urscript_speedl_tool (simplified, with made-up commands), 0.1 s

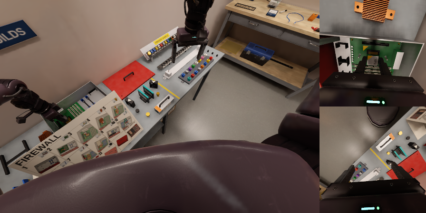R 123 333 441, 0 100 0, -99 0 -17, 110. L -583 613 260, 0 100 0, -77 0 64, 36. Base. Camera 673, 0 87 49, 100 0 0

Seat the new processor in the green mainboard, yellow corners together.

right: speedl(in_tool([-0.003, -0.003, 0.004, 0.00, 0.00, 0.00]), a=5)
right: rq_move(0)
left: speedl(in_tool([-0.004, -0.001, 0.038, 0.00, 0.00, 0.00]), a=5)
left: rq_move(179)
set_base([0.000, 0.000, 0.00])
